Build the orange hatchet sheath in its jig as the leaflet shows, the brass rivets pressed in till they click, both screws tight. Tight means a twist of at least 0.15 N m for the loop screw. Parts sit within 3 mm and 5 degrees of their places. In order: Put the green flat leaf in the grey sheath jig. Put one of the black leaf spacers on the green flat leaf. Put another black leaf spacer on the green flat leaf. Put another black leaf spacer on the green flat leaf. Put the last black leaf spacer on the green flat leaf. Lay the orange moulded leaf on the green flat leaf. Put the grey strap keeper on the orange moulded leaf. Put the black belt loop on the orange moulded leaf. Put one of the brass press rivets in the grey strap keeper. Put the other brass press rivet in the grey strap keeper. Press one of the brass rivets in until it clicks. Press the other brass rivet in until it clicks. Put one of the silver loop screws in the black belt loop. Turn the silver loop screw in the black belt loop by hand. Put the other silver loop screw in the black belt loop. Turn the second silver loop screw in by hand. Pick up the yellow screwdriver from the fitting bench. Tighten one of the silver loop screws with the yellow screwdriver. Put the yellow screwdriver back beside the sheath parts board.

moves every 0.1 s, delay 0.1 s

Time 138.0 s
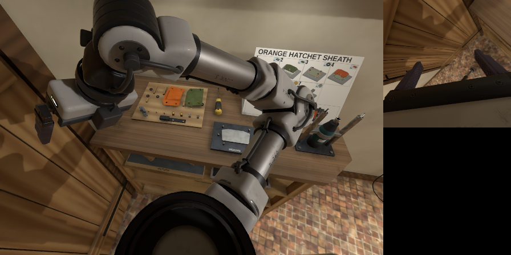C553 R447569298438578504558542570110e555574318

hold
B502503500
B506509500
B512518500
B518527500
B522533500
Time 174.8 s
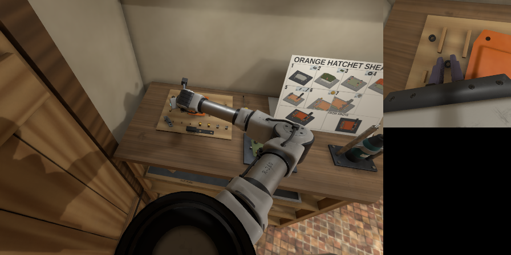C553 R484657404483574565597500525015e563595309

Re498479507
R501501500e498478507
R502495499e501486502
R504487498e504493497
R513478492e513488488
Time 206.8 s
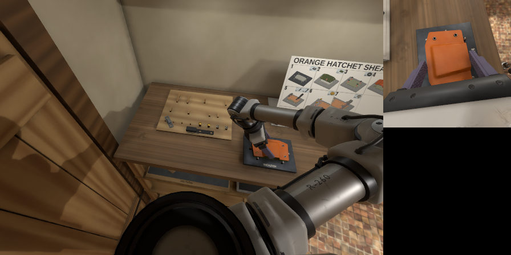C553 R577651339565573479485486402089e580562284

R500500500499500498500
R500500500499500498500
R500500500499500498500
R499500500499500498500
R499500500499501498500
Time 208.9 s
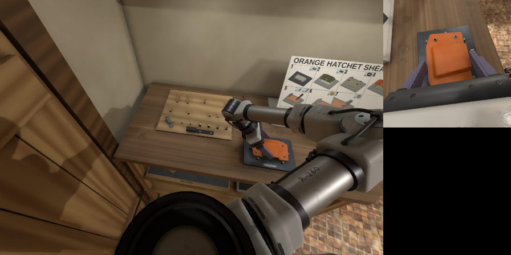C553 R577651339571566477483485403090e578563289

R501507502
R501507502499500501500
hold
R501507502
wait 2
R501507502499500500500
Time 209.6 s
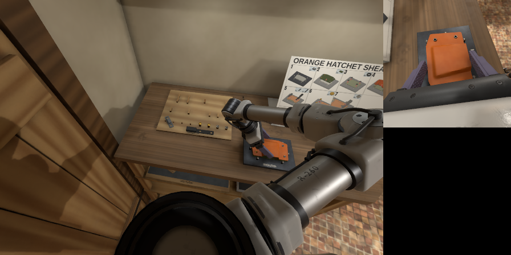C553 R577651339571566476482484403090e578564290

R500506502499500499500
R500506502499500498500
R500505501
R500504501499500499500
R500504501499500499500
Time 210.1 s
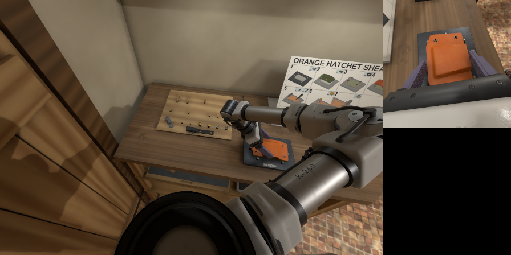C553 R577651339574563476482484403090e577564291

R500503501499500498500
R499503501499500498500
R499502501499500498500
R499502501499500498500
R499502501499500498500
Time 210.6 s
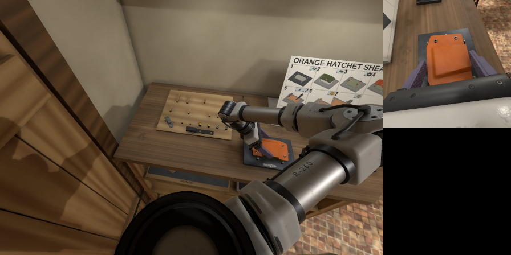C553 R577651339576560476482484403090e576564293

R499501501499500498500
R499502500500500498500
R499503501
hold
R499504502499500500500
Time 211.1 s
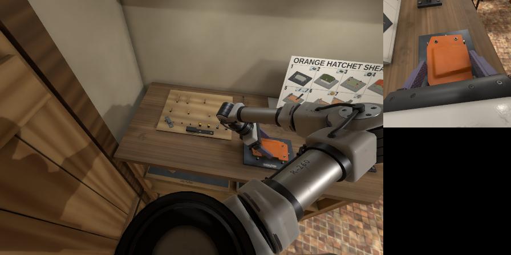C553 R577651339578557476481485403090e576565294

hold
R497505501
R498505500
R498506499
R499506499
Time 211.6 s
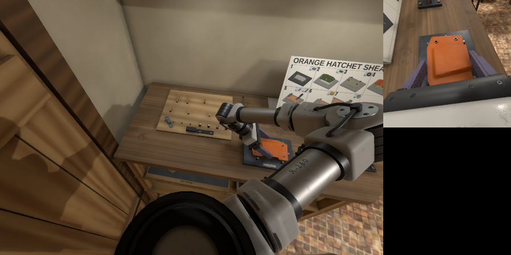C553 R577651339579556476481485403090e575565295

R501506500
R500507501
R500508502
hold
R500509503
hold
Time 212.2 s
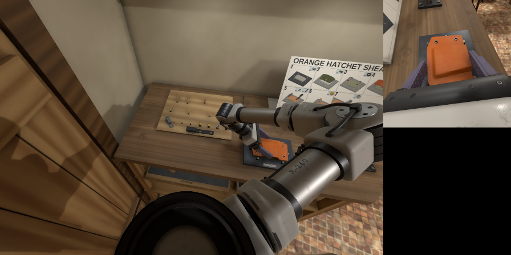C553 R577651339579556476481485403090e575565295

hold
hold
R500507502500500501500
R500506502499500500500
hold
R500505502499500500500
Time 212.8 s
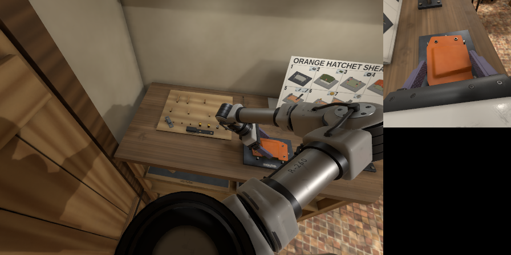C553 R577651339580555475481484403090e575565296

R499505502499500499500
R499504502499500499500
R499504502499500499500
R499503501499500499500
R499503501499500499500
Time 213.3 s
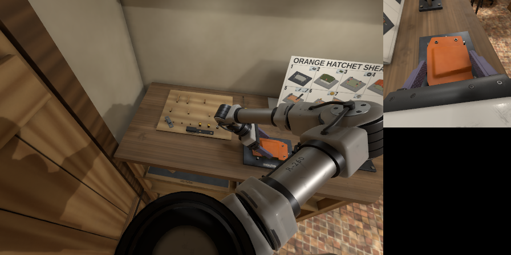C553 R577651339582552475481484403090e574566297

R499502501499500499500
R499502501499500498500
R499501501499500498500
R499501500499500498500
hold
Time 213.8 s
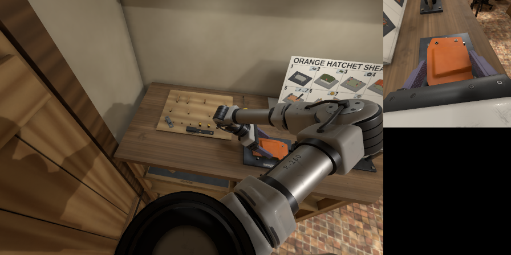C553 R577651339583549475481483403090e573566298

R498501500499501498500
R498502500
R499503501
R499504501
R498504501
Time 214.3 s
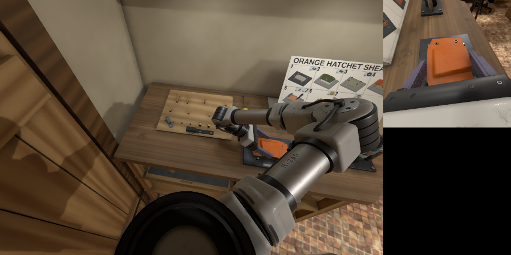C553 R577651339585547475480483403090e572567299

R497504501
R497505500
R498505499
R499505499
R500506499
R500506501
R499507502
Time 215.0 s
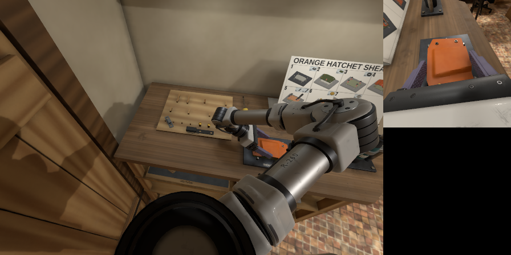C553 R577651339585546475480483403090e572567299

R499508502
hold
R500508502
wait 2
R500504501500500501500
R500501500500499501510
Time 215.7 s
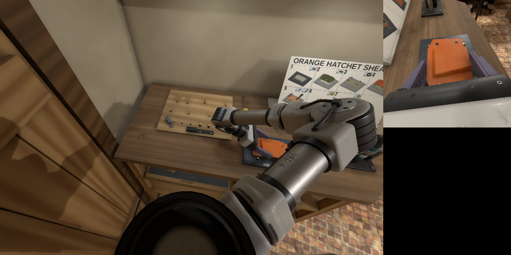C553 R577651339585546475480483403090e572567300

R500501500500499500508
hold
hold
R499498500
R499492501
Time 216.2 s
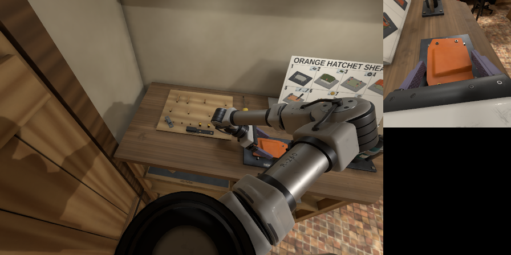C553 R577651339586546476481484403098e572567299

R496486503500499501500
R486483512501494501500
R473482522501487502500
R460484528502478504500
R452487529502471505460
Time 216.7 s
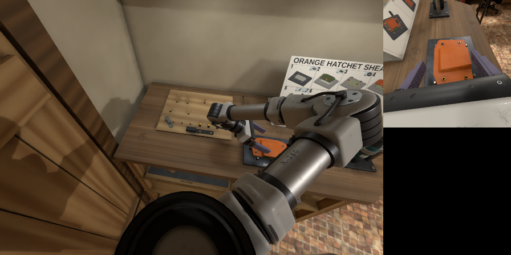C553 R569644345587548487494484401098e569560302

R447490528502465506460
R445492528501462507460
R443495526499461508500
R442498524498460508460e506496492
R442499523498459508460e510501488
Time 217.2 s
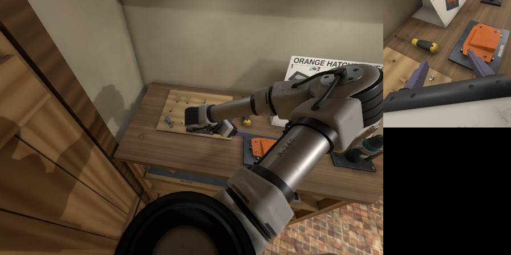C553 R541639358571558540556489418069e566552302

R442500521497459508462e510499487
R441501520496459507500e512504486
R441502519495459506500e510505488
R440504518494459506500e507506492
R439504517494460505500e505508497
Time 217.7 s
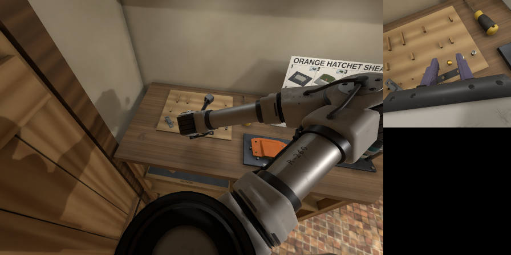C553 R511640368522568570597494476024e570553297

R438507514494462504500e498506506
R439508512494464503500e491505514
R444509509495470502500e488509519
R452510505496477501500
R465510501497486501500
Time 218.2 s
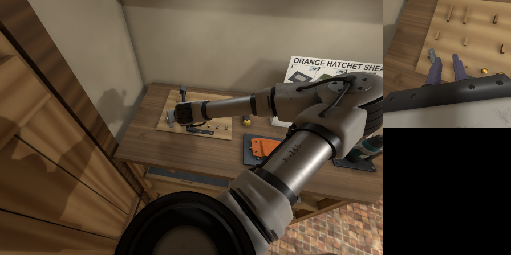C553 R480644374477576561593499536024e565557305

R478508500499493501500
R490504500
R497502500
hold
hold
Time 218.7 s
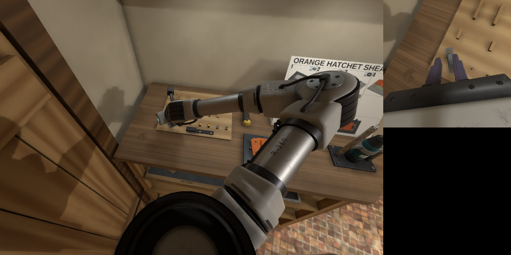C553 R472647374471576558589500545024e563559308

R500506503
R500513506499501499500
R499519508e493512510
R499520508e494514509
R500517504e499515504
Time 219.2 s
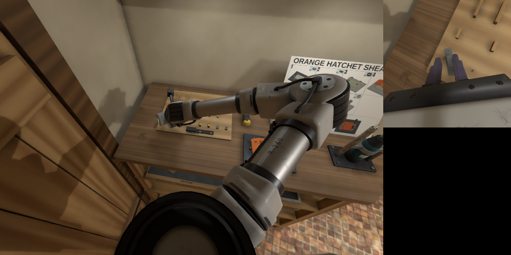C553 R472652376472577557590500544024e561564311

R501513501e500512502
R501507500
hold
hold
R500500500500500500476
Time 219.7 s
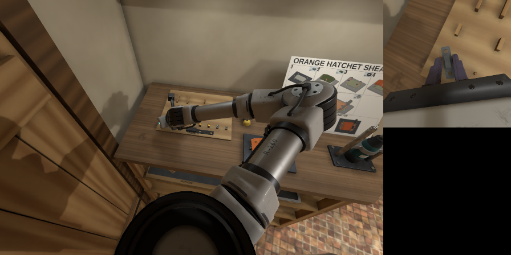C553 R472657377472577557590500544024e561567312

hold
hold
hold
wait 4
R500493501
R503486502500501500500
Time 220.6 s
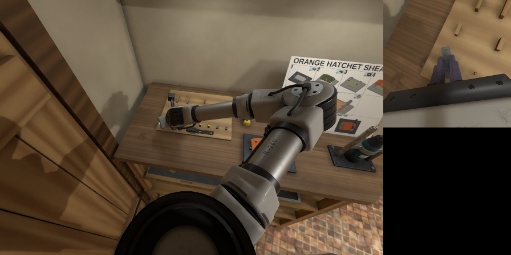C553 R472657377472577557590500544011e561566312

R515481506500502500500
R528480509500503500500e508477485
R541481507500506500500e514474477
R549482501500509500500e519477470
R553485494500511500500e524485464
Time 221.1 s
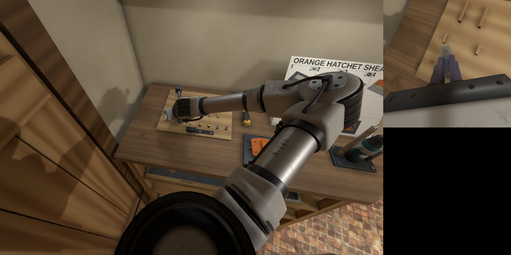C553 R484647380476577559593500538011e567555302

R553488489500512500500e527498460
R553491485500512500500e526502458
R552493483500512500500e522498458
R552494480500512500500e517495459
R551496478500513500500e516495457
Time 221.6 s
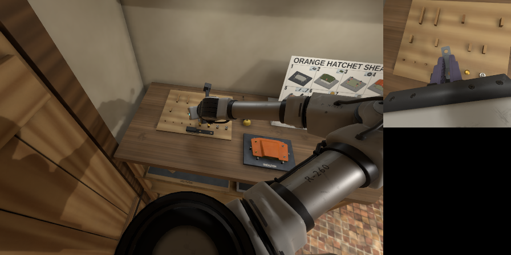C553 R512641373489577563598500518011e579553281

R550498475500512499500e518509453
R549499473500512499500e516510451
R548501471500512500500e511504452
R546502469500511500500
R544504467500509500500
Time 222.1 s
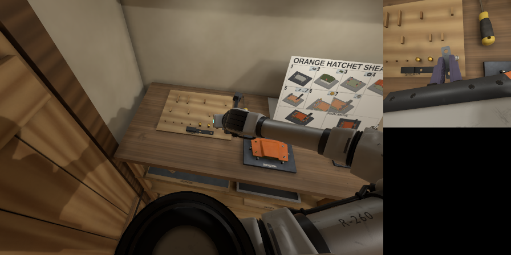C553 R537641360503577564600500496011e586555256

R541506465500508500500e501498452
R535507465500507500500e498499456
R527508468500505500500e498507458
R518507475500503500500e499515463
R511506483e499513474
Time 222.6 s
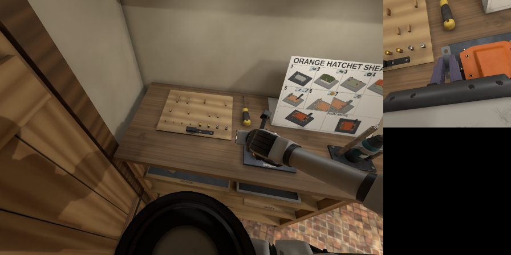C553 R556644343510577563599500484011e586557233

R505503491e499506487
hold
R500500500
hold
R501501500
R506501501500501500500
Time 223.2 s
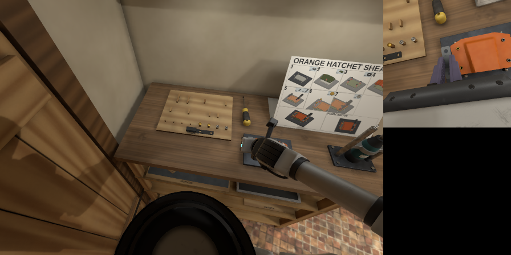C553 R558645340511577563599500483011e586559230

R512502501
R517503502500502500500
R517504502501502500500
R512505501
R506505500500501500500
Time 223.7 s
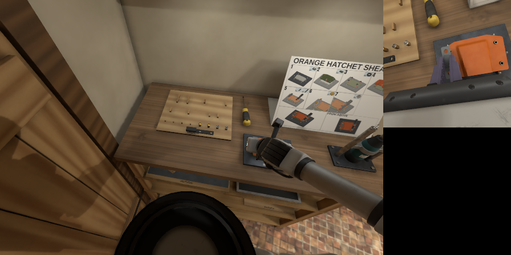C553 R564647341512576563598500481011e586560228

R502505500
R500506500e501503502
R500506500e501503502
R500505500
R500505500
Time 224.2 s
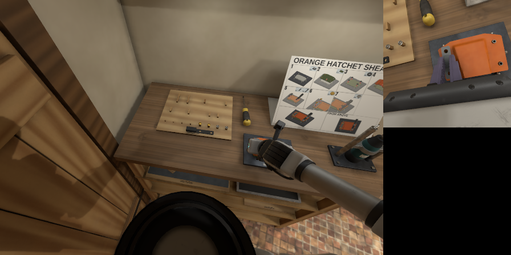C553 R565649341513576563598500480011e587562229

R500505500
R500503500
hold
hold
R500501500500500500510
R500501500500500500508
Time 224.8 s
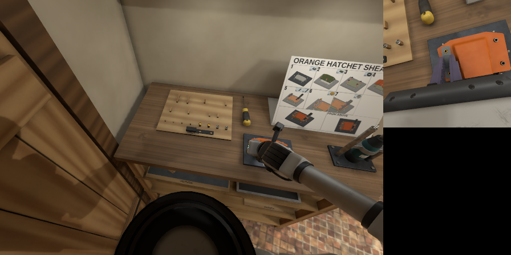C553 R565651341513576563598500480011e587564229

hold
hold
R500498501
R500492502
R499486506
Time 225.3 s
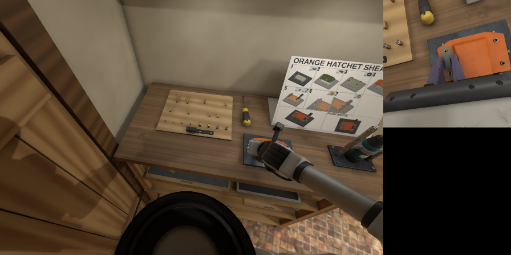C553 R565650341513576563598500480019e587563229

R495483520e501486520
R488483534e503489537
R478485543500499500500e504494547
R469487544499499500539e503499551
R459491540e501505554
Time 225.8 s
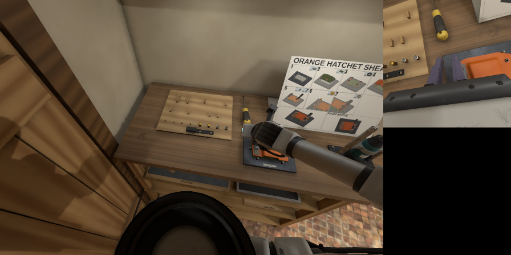C553 R557642357512577563598500481019e588558247

R453495535499499500500e497507555
R449499528e495511552
R447502523499499500500e492512551
R444504516499499500500e490514549
R443507510499499500500e486515549
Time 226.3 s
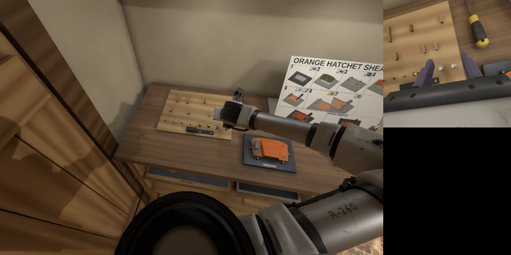C553 R530641371511578561598500483058e584564275

R442510503499499500500e485516546
R443513496e482518544
R449514488499499500500e483519536
R458514483e485518528
R471510483e490513518
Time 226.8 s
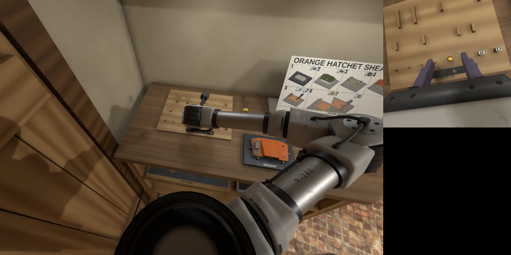C553 R504648367510579560599499484058e576572295

R481507486e494508511
R491504492
hold
hold
hold
R501505504
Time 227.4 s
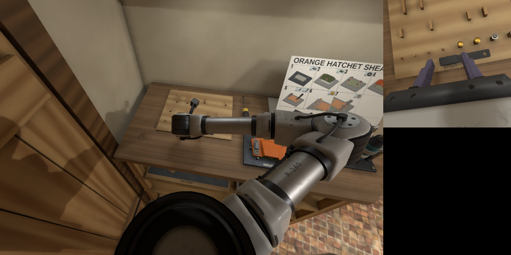C553 R498649363510579561599499484058e574575298

R502510507500500501500
R501514507
R501514505
R501513503
R500510501
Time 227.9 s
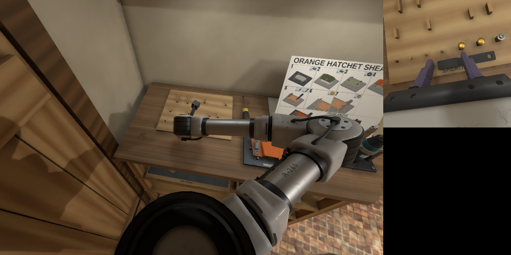C553 R499656366510579560599500484058e573579299

R500506500
hold
hold
R500502500500500500460
R500502500500500500460
R500502500500500500460
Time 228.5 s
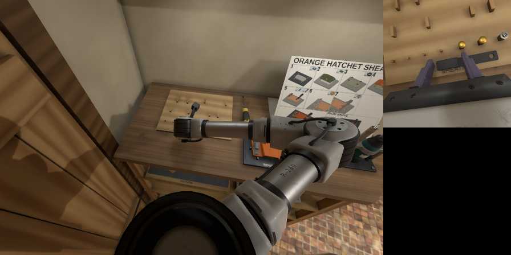C553 R499657366510579561599500484053e573580299

R500502500500500501460
R500502500500500501490
R500502500499500501490
R500502500499500501490
hold
hold
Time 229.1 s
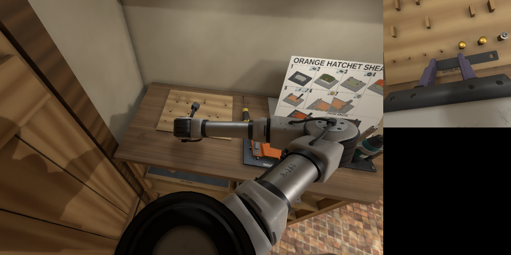C553 R499657366510579561599500484044e573580299

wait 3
R501495500
R505487499500501501500
R518480498500506500500
R532478496500512500500e510483483
R546481494500519500500e511485479
R554483493500526500500e511489479
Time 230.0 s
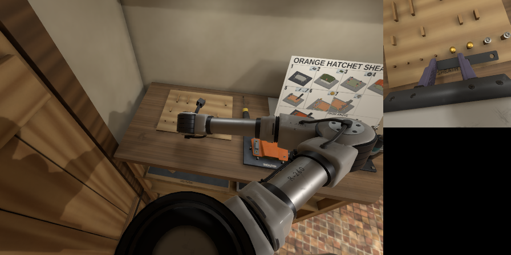C553 R508649365516579559596501473044e578574292

R558487492500530500500e510495480
R559488492500532500500e508496483
R560492491500534500500
R560493491500535500500
R560496491499534499500
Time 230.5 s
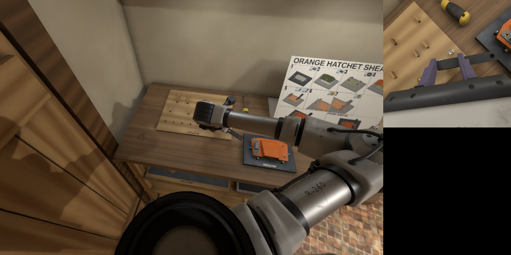C553 R538643361544579542568501427044e582573282

R559496491499533499500
R558498490500533500500
R558500490501533500500
R557503491500531500500
R556505491500529499500
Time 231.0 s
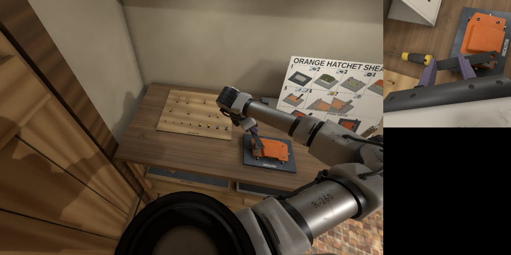C553 R568642357560580510515501401044e584576278

R550506492500524499500
R543508492500518500500
R532508495500511500500
R521507497500505500500
R510504499
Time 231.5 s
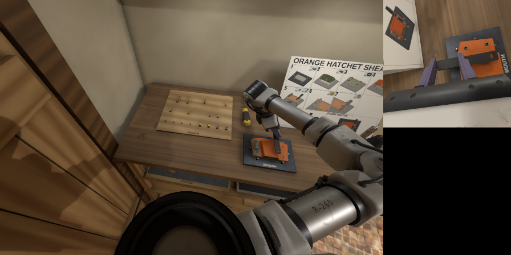C553 R590646353560579489482500402044e585579276

hold
hold
hold
R505502496500501499500
R511504492
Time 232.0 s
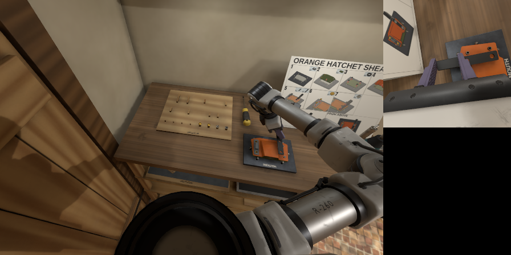C553 R592647353560579489481500402044e585579275

R512506491
R508506494
R504507497
R502506499
R501506500
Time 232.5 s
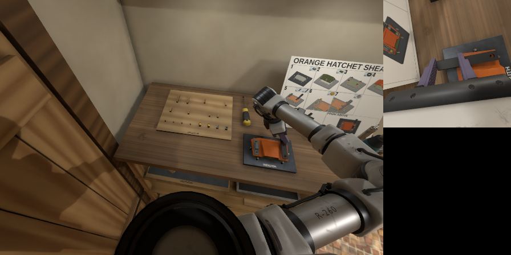C553 R596650350560579488481500402044e586581272

R500506500
hold
hold
hold
R500500500500500500500
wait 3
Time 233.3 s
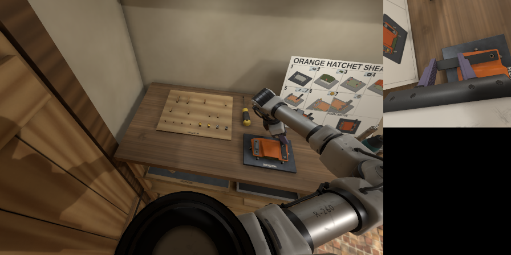C553 R596651350560579488481499402044e586581273

R500500500500500500516
hold
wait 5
R500501500
R500503500501500500500
R499503498
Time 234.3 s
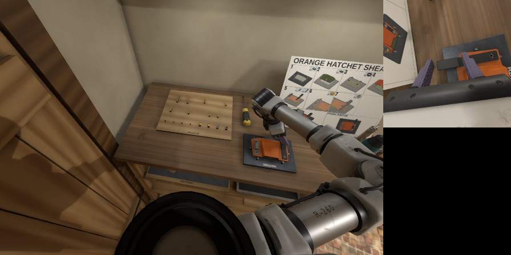C553 R596651350561579488481500402060e586581273

R498503497
R498502497
R499500497
R499494498
R497486500500500500500
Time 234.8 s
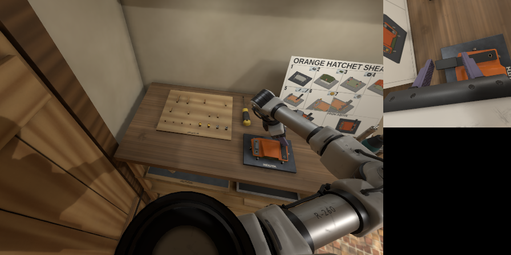C553 R596651349561579488481500402060e586581272

R487481504500495500500
R474480508500489500500
R461482511500480500500
R452485514500472500466
R447491515500466500500
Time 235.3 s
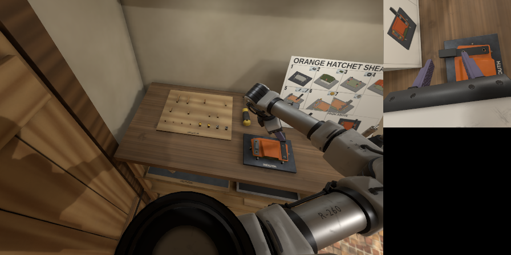C553 R583642352562579501501500400060e586574272

R445494516499463500500
R444498516499462500500
R443499516500461500500
R442502515500461500500
R442504515500461500500
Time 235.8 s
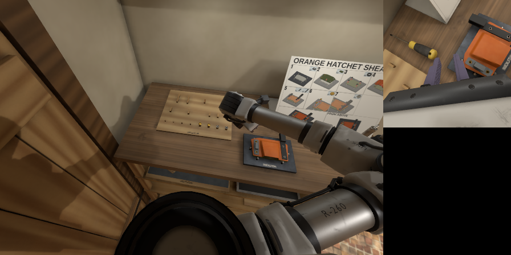C553 R555640360549578539563500422026e586570273

R442506516500462501500
R443508515500464501500e497500509
R448511513500469500500e494501516
R454512511500476500500
R466512508500485501500
